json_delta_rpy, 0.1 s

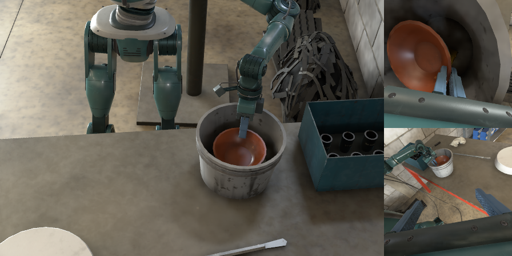R 291 -131 437, 48 65 -59, 79 -62 -4, 110. L 533 369 112, 25 -4 -97, -95 18 -25, 8. Camera 1615 193 1257, -69 2 -72, -1 100 4

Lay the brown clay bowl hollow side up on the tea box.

{"left": {"position": {"x": 0.0, "y": -0.1, "z": -1.7}, "grip": 0.00}}
